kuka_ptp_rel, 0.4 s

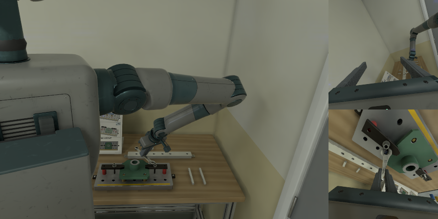R joints 27 84 -75 120 17 -32 67, 450 -467 93, 53 9 -84, -16 99 1, 12. L joints 50 17 -6 106 101 -82 133, 597 49 616, 4 -100 -7, -94 -1 -35, 128. Torso joints 929. Base. Camera -497 -53 805, 80 -44 -41, -46 -89 6

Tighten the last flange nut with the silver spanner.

R: PTP_REL {A1 -1.15, A2 0.75, A3 0.08, A4 0.87, A5 -2.47, A6 -0.66, A7 2.76}
R: GRIP(0.1)
L: PTP_REL {A1 0.00, A2 -0.01, A3 -0.02, A4 0.08, A5 -0.03, A6 0.02, A7 0.06}
SET_base({forward 0.1, left 0.1, turn_left 0.05})
